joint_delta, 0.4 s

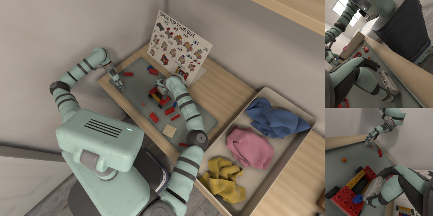R joints 100 7 -65 56 112 -69 -6, 518 213 91, 1 0 -100, 1 100 0, 58, tips 12 5 105, 20 76 105, 6 76 105. L joints -1 78 18 96 154 -116 -50, 365 464 55, 0 0 -100, 5 100 0, 74, tips 12 4 105, 20 -82 105, 5 -82 106. Torso joints 153. Base. Camera 227 -146 897, 24 31 -92, 72 -69 -4

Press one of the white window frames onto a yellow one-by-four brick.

R492493498491494505491485t501518499i499491500m500491499 L510486484493482504490501t500500500i500500500m500500500 B500500500
